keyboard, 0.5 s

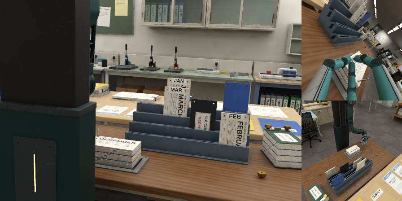R -235 333 1185, 96 24 16, 23 -29 -93, 8, tips 0 -10 152, 15 8 152, -8 5 151. Base. Camera 461, 1 19 98, 100 -4 0

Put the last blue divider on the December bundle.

> d111 r65 w47 i19 e15 j9 z15 thumb 0 -3 0 index -3 -1 0 middle -3 1 0
